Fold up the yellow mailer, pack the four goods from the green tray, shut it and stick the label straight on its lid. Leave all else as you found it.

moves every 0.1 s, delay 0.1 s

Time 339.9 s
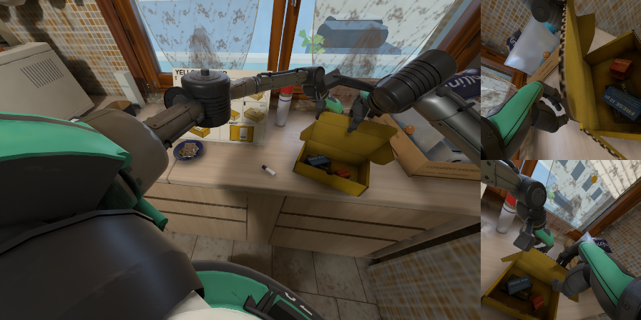C548 R576565342513597522549474583032t515523624i524571625m506571625r490541566l479539560e600556243 L580597377505598518401503512013t515467625i524439625m506439625r490460566l479461560e485542328 E534546

L513503494504516502500
L509502495503511501500
L504501497502505501500
R499499500
hold
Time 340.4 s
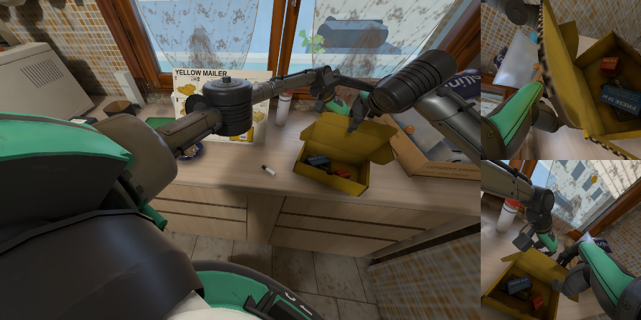C548 R576565342513597522549474583032t515523624i524571625m506571625r490541566l479539560e600556243 L584598376506597522404500528014t515468625i524439625m506439625r490460566l479461560e494542324 E534546

hold
hold
hold
L499499499
L499498499
hold
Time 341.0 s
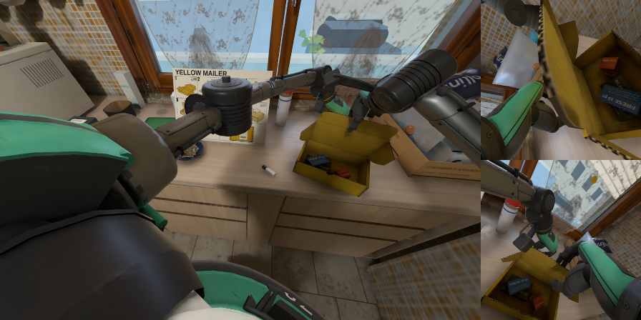C548 R576565342513597522549474583032t515523624i524571625m506571625r490541566l479539560e600556243 L584598375506597522404500528014t515468625i524439625m506439625r490460566l479461560e493542324 E534546

hold
hold
R505490497t500496500i500504500m500504500 L495497504498493499500t500504499i500496500m500496500
R510481494t500494500i500506500m500506500 L489493508495487497500t500510499i500490500m500490500
R516480491502499501500i500505500 L485491511494483496500t500515500i500486500m500486500
R521487489504499502500 L485491509494483497500e473493513
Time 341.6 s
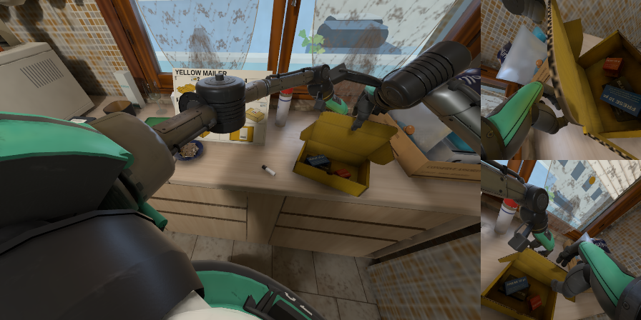C548 R578560341513597523549474583040t515519624i524575626m506575625r490541566l479539560e602554241 L581596378506598518401503517026t515473624i524432625m506432625r490460566l479461560e486542328 E534546

R526494487506499504500 L485492509494483497500e475491511
R528496486507499504500 L486492508494483497500
R528497486508498504500 L485492507494483497500
R527498486507498504500 L484493506494483497500
R527499487507498505500 L482494507494483497500
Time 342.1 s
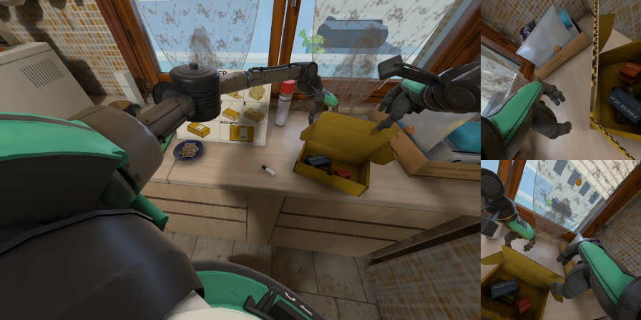C548 R591558335507594534549467581044t515518624i524576626m506576625r490541566l479539560e609558226 L574592382507599510401508486044t514483624i524424625m506424625r490460566l479461560e473538333 E534546

R526500488507498505500 L483494507494483497500
R527502488508499504500e509503467 L483494507495483497500
R528504489508499504500 L483494506494483497500
R528508490508499505500 L483493506494483497500
R527511493507498505500 L483494505494483496500e481490502
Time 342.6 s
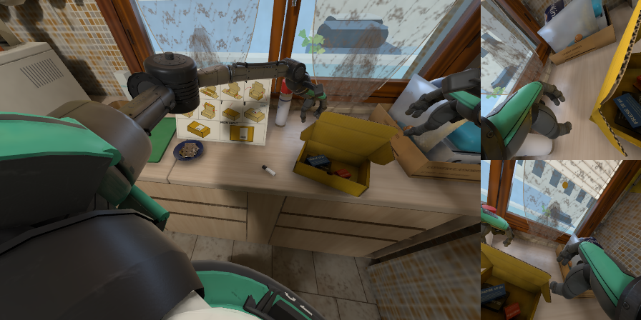C548 R605558329499589546549460578044t515518624i524576626m506576625r490541566l479539560e613560210 L565589385511599502411511456044t514483624i524424625m506424625r490460566l479461560e463534335 E534546

R525514495507498504500 L485494501497486492500e476490502
R524515497508498504500 L486495496499489487500
R523517498508499504500 L487495493500491484500
R522519499507499504500 L487495492500491484500
R520521500507499504500 L488496490500491484500
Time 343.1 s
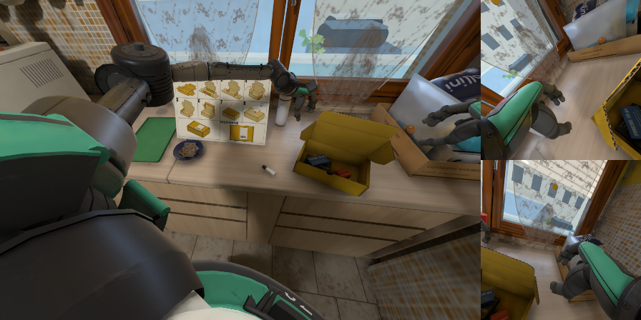C548 R617565328491582557550454574044t515518624i524576626m506576625r490541566l479539560e613563200 L559586384529596503425524438044t514483625i524424625m506424625r490460566l479461560e448532335 E534546

R518522502508498504500 L489498489499491484500
R515524504508498504500 L491500489499492484500
R511525506508499504500 L493501489500492484500
R505525509507499504500 L495502489500491483500
R500524511505499503500 L496503490500491483500
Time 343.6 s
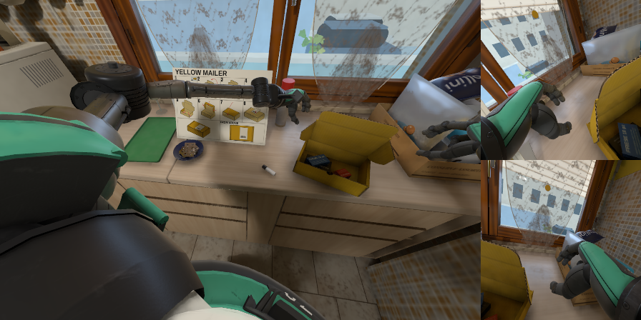C548 R624577330484572567551448569044t515518624i524576626m506576625r490541566l479539560e610568198 L555585379553584508445542428044t514483625i524424625m506424625r490460566l479461560e434543332 E534546

R491520512503499502500 L496504491500491483500
R484516511 L497505490501491484500
R479511508 L502505487501494490500
R477506504t500501500 L509504483t501498500i500502500m500502500
R478503502t500506499i500497499m500497499r500500499l500500499 L513502482500499499500t501494499r500500499l500500499
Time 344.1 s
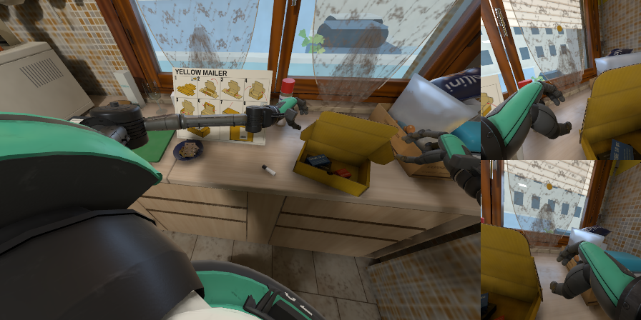C548 R618585335481570569552447567044t515518624i524576626m506576625r490541566l479539560e606576202 L555587373570570517465553423044t514483625i524424625m506424625r490460566l479461560e431558327 E534546

R478502503t500503500i500497500m500497500r500499500l501500500 L515503482t500497500r500500499l501500500e510505502
R479501507t501503500i500498500m500498500 L516502486t500496500i500501500m500501500l501500500
R480500510t502509499i500495500m500496499r500500498l500500498 L518501488t501491499i499505500m500505499r500500498l500500498
R483499512t503517496i499491498m500491497r500500497l500500497 L517500492t503483497i499509499m500509498r500500497l500500497
R486499511t504519495i499490498m500490497 L516499495t504482495i499510498m500510497r500500497
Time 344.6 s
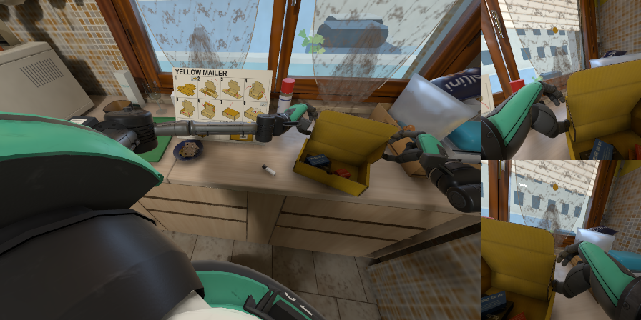C548 R608586338481570569552447567031t513526624i524571625m506572625r490540565l479539558e601582205 L563587366570570517466553422030t513474624i523428625m506428625r490460565l479461558e437560329 E534546

R490499510t504517495i499490498m500490498r500500497l501501497 L514499497t504483495i499511498m499510498r500500497l501499497
R492499509t504515495i499490498r500500497 L512498497t504484495i499510498m499508498r500500497
R494500507t503513496i499490498m500493499l501501498 L509498498t504488496l501499498
R495500506t503512496i499491498m499493498r500500497l500500498 L506499499t503490497i500508498m500508498r500500497l500500498
R496500504i500491498m499493498l500500498 L504499500t502492498i500508498m500507498l500500498
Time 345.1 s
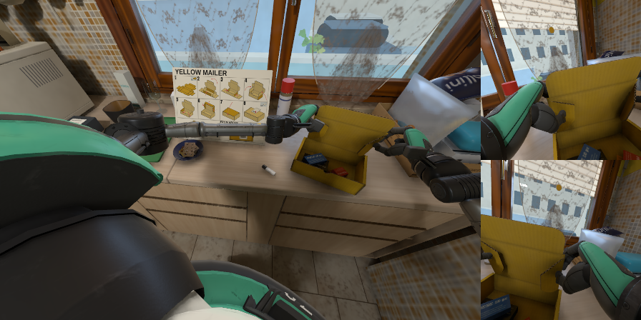C548 R605585342481570569552447567006t514541620i522562624m506562622r491540561l479540555e599583209 L568587365570570517466553422003t514457619i522439623m505439622r490460560l479460554e441562329 E534546

R496501504t503512496m500493498r499501497l500500498 L505499499t502491498m500507498r500499497l500500498
Ri500492498l500501498 L504500498t503489497i499508498m500507498l500499498
R496501502t503513496i499492498m500494499 L504501497t503488496i499508498m500508498
Ri499492498m500493498r500501499l500501499 Lt503487495i499509497m500510497r500499499
Rt502512496i499492498m499492498r500501499 Li499510497l500499499
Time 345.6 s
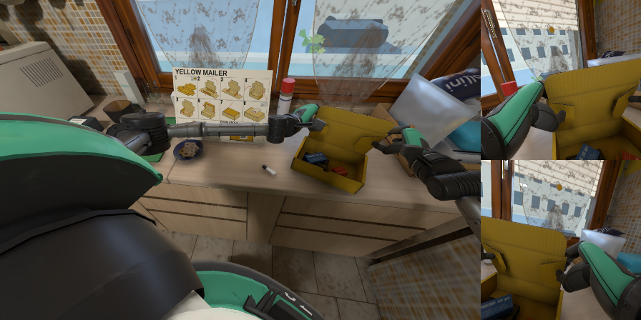C548 R604585343482570569552447567000t514544620i523559624m506559622r490541557l479541552e599583210 L568587365570570517466553422001t513457621i523441624m506441624r490459557l478459552e442562329 E534546

Rt503512495i499491497l500501499
Rm499491497r500501499 Lt504486495m500510496r499499499
Rt503514494m500491497r500502499
R498501501
hold
R499501501t502507497i499495499m500496498 Lt505479490i498513495m499513493r500499500
R502500501t500500499i499500500m499500500r500499500 Lt505478489m498514493
R504499500t500499500i500501500m499501500e505494499 Lt505476488i497515494m498516492
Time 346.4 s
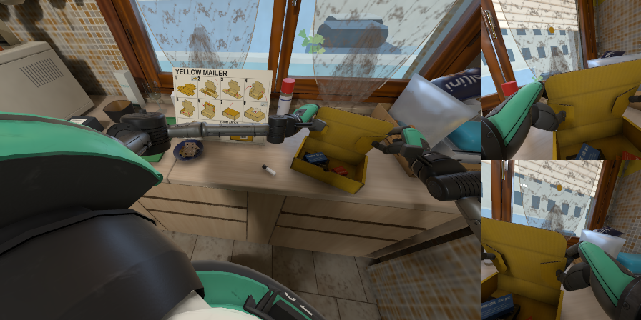C548 R605585343482569570552447567000t514543621i523558624m506558624r490543556l478542551e599583210 L568587365570570518467553422001t513458621i524442624m507441624r490457556l478458551e442562329 E534546

R505500496t500499500i500502500m500501500
R506501492t501501500i501500500
R507501490t501501499i500500499m500500499 Lt505479490i498513495m501514493r500500499
R511500489t501495500i500504499m500504499r500500501l500500501 Lt504482492i499511496m501512494
R514500489t501486502i500509500m500509501r500499502l500498504 Lt504483493
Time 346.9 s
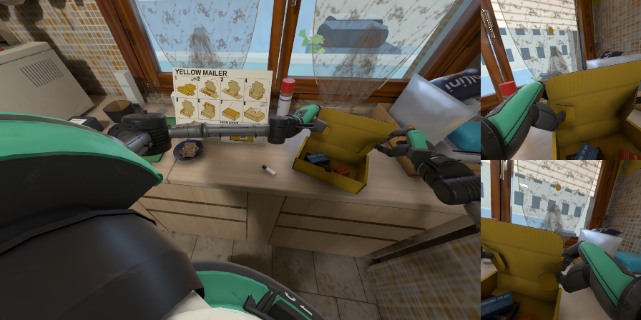C548 R607586340481569569552447567005t513541621i524562625m506560624r490542556l478542551e601581206 L569588364570570517466553422001t513458622i523443625m507442624r490457556l478458551e442562329 E534546

R518496490497500499500t501487502m500507501r500498506l500499503 Lt503485494i498510496m498511495
R521489492493501498500t501486502i500509501m500508501r500499504l501498505
R521480497488502497500i500504501m501505501r500499503l500500503
R516474504484502496500r500500502l500500503
R509470510481502495500t500497501l500500502
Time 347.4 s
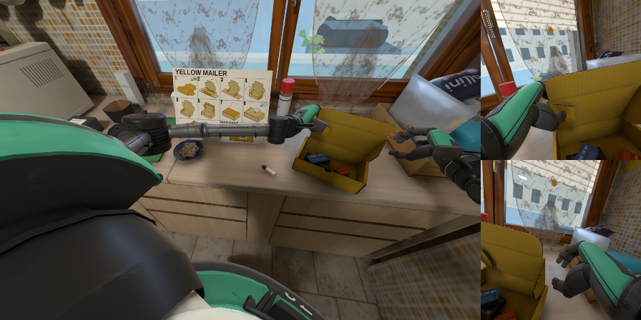C548 R616581336484578561552454572034t515523623i524573625m506572625r490540561l478540556e608571207 L569587364570570517466553422001t513459622i523443625m506442624r490457556l478458551e442562329 E534546

R502468514481503495500m500501500r500500502
R495470515481503495500r500500502
R489472516481503495500r500500502l500500501
R482475516480502494500r500500502
R477479515480502494500r500500502
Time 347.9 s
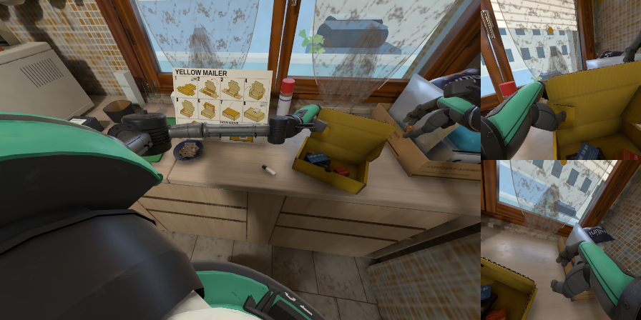C548 R615567342493594533552475582037t515521624i524573626m506573625r490540564l478540558e608558229 L569587364570570517466553422001t513459622i523443625m506442624r490457556l478458551e442562329 E534546

R473485516481503494500l501499501
R472491517482503495500e479470543 Lt503482492m500512493
R471496517486502496500 Lt504479491i498512496m500514493
R471499516492501498500 Lt504476489i498513495m499515492
R473502510498500499500 Lt504475488i498514494m498515491
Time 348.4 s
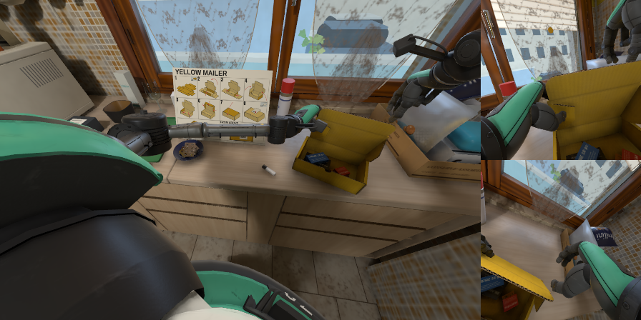C548 R602562349501600504554496584037t515521624i524573626m506573625r490540566l479539559e598545249 L569587364570570517466553422001t514458622i523443625m507442624r490457556l478458551e442562329 E534546

R477505500501500499500 Lt504474487i498515493m498517491
R482507491503500498500 Lt504477489i498514494m500516491
R486510485504500498500 Lt505474488i498515494m500517491
R489513484505500498500 Lt503481492i498511496m498513493
R491518485505500497500 Lt503482493i498509497m495511495
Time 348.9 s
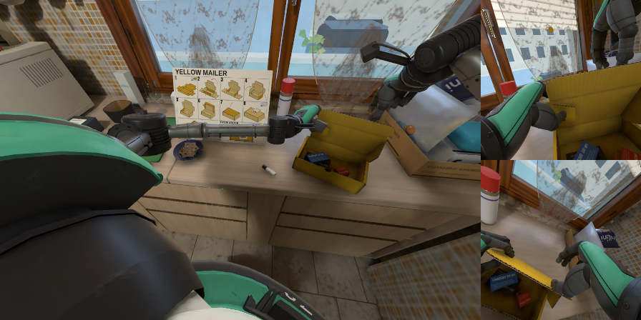C548 R592565347504600507554492584036t515522624i524573626m506573625r490540566l479539559e600551245 L569588364570570517466553422000t514459623i523444625m510443624r490457556l478458551e442562329 E534546

R492522488505500497500t500498500 Li498507497
R495524493504499497500 Lt505481492m498512494
R498525498504499497500 L499497503t504489496i500503499m500507497
R501524503504500497500t500496501 L498496507t502499500i500499501m501500500
R501516502504500497500t500499501i500499500m500499500 L495495509t502500500i500497501m500499500
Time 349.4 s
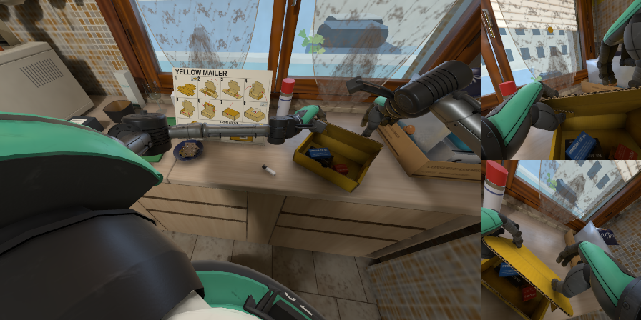C548 R590576344510598515553482583034t515524624i524573626m506573625r490540566l479539559e602559239 L569588365570570517466553422002t510462623i522447624m507442625r490457556l478458551e442562329 E534546

R498502497505500497500t501506499i500496499m500496499r500500499l500500499 L491497507t502500499i500496500m500498499
R496489493507500496500t501513497i499492498m500493498r500500497l500500497e507499490 L486499504t502497499i500498500m500500499
R496481493508500495500t500498500i500499500m500499500r499500500l500500501 L483500504t501498499i500499500m500500499
R497476497509500494500i500501501m500501501l500500501 L480501507t502504500i500494501m500496500r500500501l500500501
R496474503510500494500r500500502 L478501511t503512500i501487500m500489499r500501504l500502504
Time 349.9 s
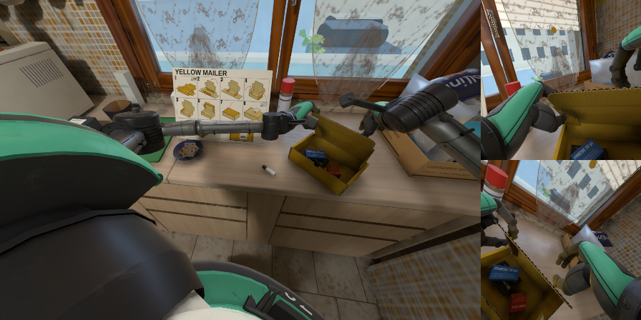C548 R589573343517595526551469580024t516529623i523568625m506569624r490540565l479539558e604559235 L563587368570569517466553422008t511464623i522443625m508438625r490457556l478458551e436560329 E534546

R493477509511500494500 L480501514500502504500t504504500i501496500m499499499e485484501
R486484513511500493500 L486498514500506510500t504502500i501498500m498499500r500502509l501502508
R479492514511499492500 L491496515500508515500t502488498i500507499m499507499r500501506l501501505
R474497515511499492500 L494496515500509517500t503477493i499511497m499510497r500501502l501500501
R478499512509500495500 L497497515500510518500t503468487i498516495m499515494r500500497
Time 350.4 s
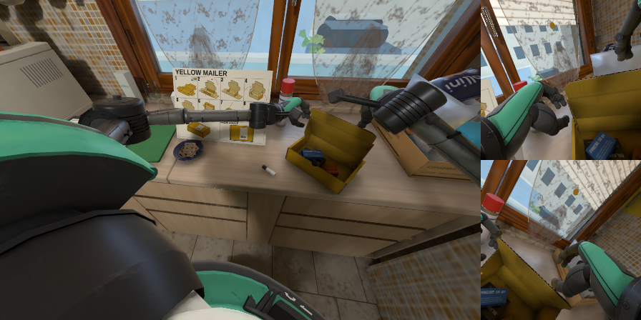C548 R583565348528586543546449573031t515524624i524570626m506570625r490540566l479539559e601560239 L555587375560579512453548426013t516465623i523438624m506436624r490459564l479461558e433547331 E534546

R488499506505500498500 L502498515500510518500t499508503i500497502m500498502r500500502l500500501
L508499515500509518500t499512505i500495502m500495503r500500503
Rt500499501 L512501513500509518500t499516506i501496502m501495504r500500502l500500502
L515501511501509518500r500500501l500500501
L515502510501509518500e540482503
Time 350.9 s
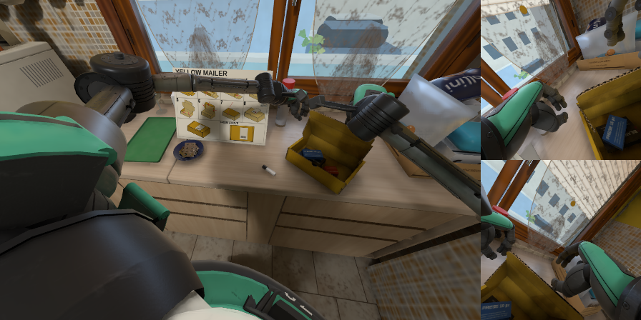C548 R579564351531582548544443569032t515523624i524570626m506570625r490540566l479539559e599561241 L557587383535594505429530436011t515465624i524439625m506438625r490460565l478461559e447531335 E534546

L516502510501509518500e542490501
Re502497500 L516502510501510517500e544497499
Rt500500499 L516504505502512514500
L514503498504514509500
L512504494506516505500
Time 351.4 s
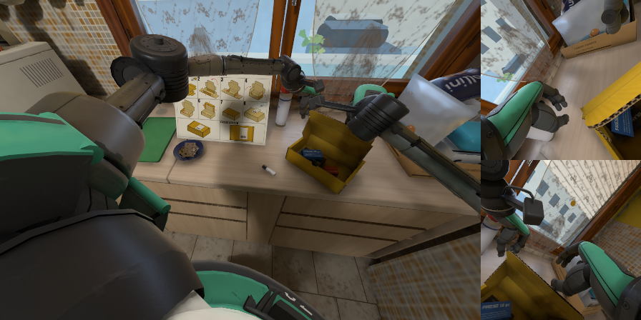C548 R579564351531582548544443569032t515523625i524570626m506570625r490540566l479539559e600560241 L564589387509600504413509451013t515467625i524439626m507439625r490460566l478461559e466530334 E534546

L510504493507517502500
L511505493507517502500
L511505493506517502500
R500500500 L512505492506517503500
Rt500500501 L511505492506517502500
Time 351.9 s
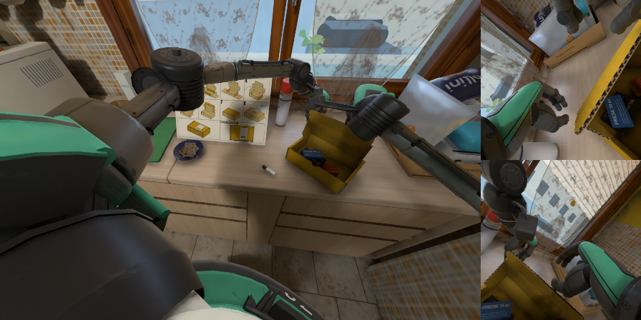C548 R579564351531582548544443569032t515523624i524570626m506570625r490540566l479539559e600560241 L570591384506599513403509479013t515467625i524439626m507439625r490460566l478461559e471535334 E534546

L511504492507518502500
L511505493507517502500
L512504493506517503500
L511505493506517503500
L511504493506518502500
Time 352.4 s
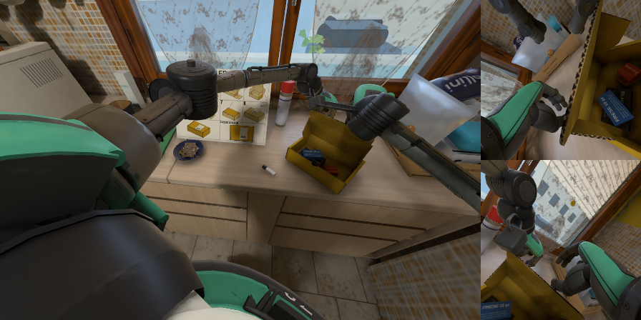C548 R579564351531582548544443569032t515524625i524570626m506570625r490540566l479539559e600560241 L576594380507597522401505510013t515467625i524439626m507439625r490460566l478461559e479539331 E534546

L511505493507517502500
L509504494505513502500
L504502497503507501500
hold
hold
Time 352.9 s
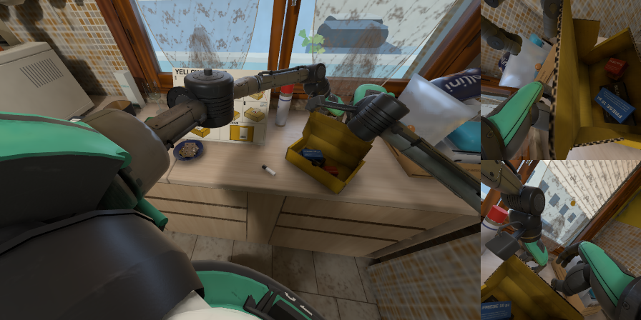C548 R579564351530582548544443569031t515524625i524570626m506570625r490540566l479539559e600560241 L580596378510596528405500532013t515467625i524439626m507439625r490460566l478461559e484541329 E534546

hold
Rt500500499
hold
R500499500t500499499 L500498500
Re501503502 Le500498502
R500498500e502507504 Le498501504
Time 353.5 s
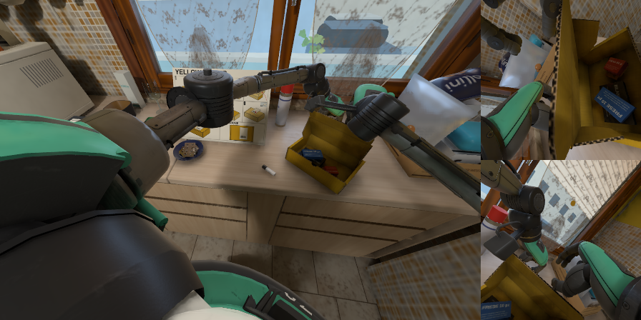C548 R579564351531582548544443569032t515524624i524570626m506570625r490540566l479539559e600560241 L580595378510596528405500532013t515467625i524439626m507439625r490460566l478461559e484540329 E534546

Re502511506 L500500499e496506506
Rt500499501e503512507 L500498500e495509507
Rt500500501e503513508 Le495509507
Re503514509 Le495511507
Re502513509 Le496511507
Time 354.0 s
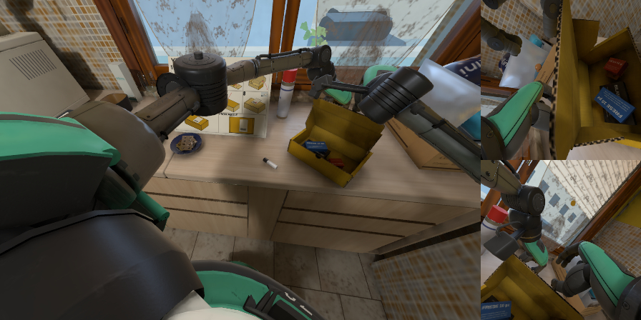C550 R577554349530582548544443569032t515523625i524570626m506570625r490540566l479539559e599556242 L578585375510596528405500532013t515467625i524439626m507439625r490460566l478461559e480534330 E534546

Re502513509 Le496511506
Re502512508 L500499499e497509506
R500500500e502511507 Le498509505
R500500500e502508506 L500500500e499507504
Re501505504 Le500505502
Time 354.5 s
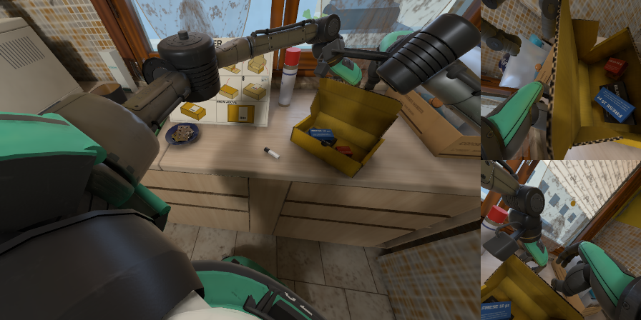C551 R575544346530582548544443569032t515524625i524570626m506570625r490540566l479539559e599552243 L576575373510596528405500532013t515467625i524439626m507439625r490460566l478461559e476529330 E534546

hold
hold
hold
hold
hold
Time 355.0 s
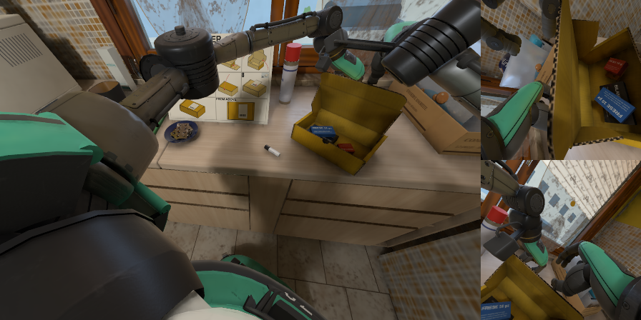C551 R575543346530582548544443569031t515524625i524570626m506570625r490540566l479539559e599552243 L576574373510596528405500532013t515467625i524439626m507439625r490460566l478461559e476529330 E534546

R486509490500494500500t500498500i500501500m500501500 L505501498501506500500
R472518481500488500500t500497500i500502500m500502500 L510501497501511500500
R467529475500490500500t500493499i500505500m500505500 L513501496501514500500
R471535476t500496499i500502500m500502500 L513500497502514499500
R475541480500499500500t500491499i500506500m500505500e499520490 L513501497502514499500
